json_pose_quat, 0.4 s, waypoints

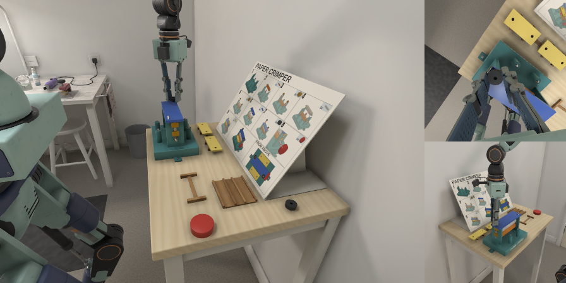R 409 289 155, 0 0 -100, 79 -61 0, 25. Base. Camera 329 -490 399, 25 84 -49, 96 -27 2
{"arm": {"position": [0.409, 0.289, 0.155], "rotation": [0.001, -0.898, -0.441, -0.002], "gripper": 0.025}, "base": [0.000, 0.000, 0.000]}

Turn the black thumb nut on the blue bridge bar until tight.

{"arm": {"gripper": 0.036}}
